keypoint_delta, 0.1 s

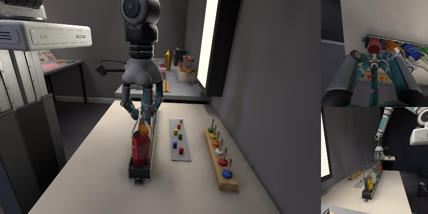R -44 201 430, 0 100 0, 71 0 70, 23, tips 0 -21 147, 20 -7 148, 12 16 148, -11 15 147, -19 -6 147. Base. Camera 401, 2 39 92, 100 -4 0

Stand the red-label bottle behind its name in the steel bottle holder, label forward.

R502488500496499497503500502t500499499i501500499m501499499r500500499l499499499 B500500500
